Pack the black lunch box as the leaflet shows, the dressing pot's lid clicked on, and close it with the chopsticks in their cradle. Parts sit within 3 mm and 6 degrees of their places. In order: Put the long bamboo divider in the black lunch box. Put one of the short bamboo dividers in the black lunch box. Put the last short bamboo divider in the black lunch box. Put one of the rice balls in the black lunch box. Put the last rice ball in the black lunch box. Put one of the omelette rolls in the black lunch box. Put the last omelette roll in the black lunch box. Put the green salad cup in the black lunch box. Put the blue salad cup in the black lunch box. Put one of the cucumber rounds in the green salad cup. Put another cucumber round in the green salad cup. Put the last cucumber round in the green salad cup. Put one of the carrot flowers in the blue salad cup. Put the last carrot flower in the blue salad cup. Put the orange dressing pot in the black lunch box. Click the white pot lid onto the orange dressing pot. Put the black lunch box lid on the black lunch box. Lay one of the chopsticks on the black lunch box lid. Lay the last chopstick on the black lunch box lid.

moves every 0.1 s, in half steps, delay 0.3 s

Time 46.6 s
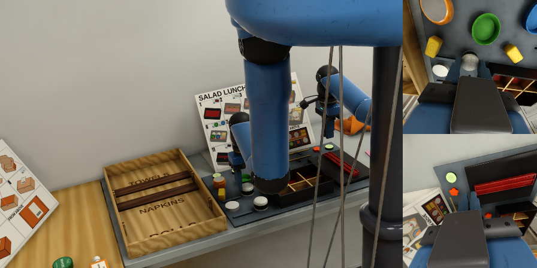C525 R590706647500600500531500405007e617658573 L511719598500600500595500531040e524662519

hold
L500498500
L500490500
L503470500
L508450500
L535438502
L565436506
L592458508500498500500
L607486509
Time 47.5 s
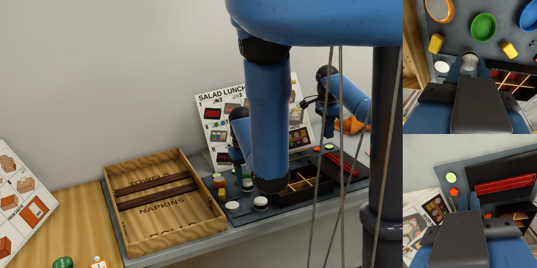C525 R590706647500600500531500405007e617658573 L512713598500600500595500531040e524662519

L612502511
L605506509
L582506506
L557504506
L530502502500498497500
